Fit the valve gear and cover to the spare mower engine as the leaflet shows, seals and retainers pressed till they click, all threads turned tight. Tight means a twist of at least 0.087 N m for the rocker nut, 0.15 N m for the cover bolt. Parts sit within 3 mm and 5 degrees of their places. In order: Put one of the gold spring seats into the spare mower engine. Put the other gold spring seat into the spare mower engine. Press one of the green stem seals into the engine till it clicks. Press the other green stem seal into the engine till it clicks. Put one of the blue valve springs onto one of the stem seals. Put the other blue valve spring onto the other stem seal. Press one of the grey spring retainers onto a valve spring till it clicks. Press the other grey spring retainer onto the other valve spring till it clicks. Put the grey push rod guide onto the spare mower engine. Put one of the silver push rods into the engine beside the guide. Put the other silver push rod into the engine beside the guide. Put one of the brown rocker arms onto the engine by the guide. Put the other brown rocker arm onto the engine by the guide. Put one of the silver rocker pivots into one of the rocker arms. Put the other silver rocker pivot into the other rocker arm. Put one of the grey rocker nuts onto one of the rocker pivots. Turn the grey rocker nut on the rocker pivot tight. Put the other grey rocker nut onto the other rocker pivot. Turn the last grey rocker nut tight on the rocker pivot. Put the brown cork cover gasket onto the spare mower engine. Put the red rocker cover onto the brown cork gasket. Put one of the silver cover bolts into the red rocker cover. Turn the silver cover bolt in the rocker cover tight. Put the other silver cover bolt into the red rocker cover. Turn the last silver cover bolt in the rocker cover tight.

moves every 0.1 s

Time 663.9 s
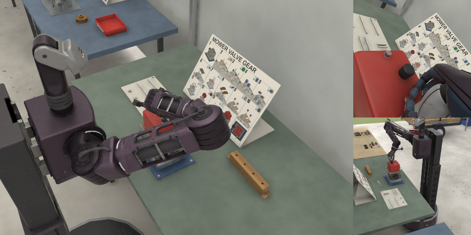C545 R494719465500600499548501588002t514529590i515548592m506538553r492535548l482534543e519649393

R498499499501557499500e465454560
R498499499500557499500e453449563
R498499500499557499500e449458558
R498499500500557499500e448469551
R498499500500558499500
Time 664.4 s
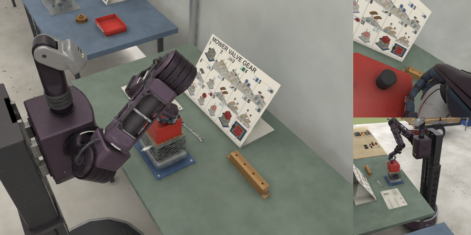C545 R494719464500600500600500502002t514528590i515547592m506538553r491536547l482535543e499630420

R498499500500557499500e484506532
R498499501500557500500e490510526
R498499501500557500500e483505525
R498499501500558499500e477500524
R498499501499557499500e477499521
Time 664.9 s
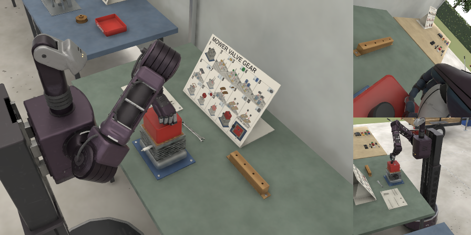C545 R493719464500600500559500420003t514528590i515547592m506538553r491536547l482535543e490632433

R499499501500551500500t501505498i501494497e475498519
R499499502500532500500t500501499i500499499
R500499501501514500500t500498500i500502500
R500499501t500496500i500503499
Rt500495501i499504500
